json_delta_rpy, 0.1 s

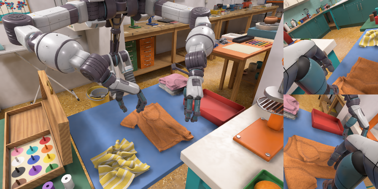R 721 -316 125, 0 5 -100, 48 88 4, 40, tips 22 28 153, 30 88 155, 6 88 155. L 895 -132 107, 9 -22 -97, -80 57 -21, 36, tips 22 -30 153, 30 -86 155, 5 -86 155. Base. Camera 1302 -621 585, -73 46 -51, 55 83 -5

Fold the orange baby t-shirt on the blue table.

{"right": {"position": {"x": 7.9, "y": -1.9, "z": 0.2}, "rotation": {"roll": 0.0, "pitch": -0.3, "yaw": 1.3}, "grip": 0.34}, "left": {"position": {"x": -9.2, "y": -1.6, "z": 1.1}, "rotation": {"roll": 0.8, "pitch": 0.2, "yaw": -1.3}, "grip": 0.31}}
